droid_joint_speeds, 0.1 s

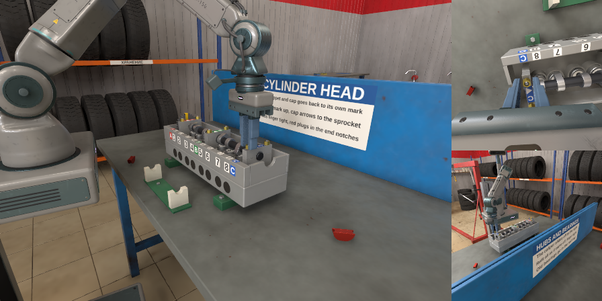R joints -11 40 -51 105 38 54 119, 507 -220 966, 1 0 -100, -6 100 0, 20. Torso joints 544. Base. Camera 202 -711 1156, 42 84 -34, 89 -45 -1

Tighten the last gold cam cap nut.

[0.00, 0.00, 0.00, 0.00, 0.00, 0.00, 0.00, 0.75, 0.000, 0.000, 0.000, -0.01]
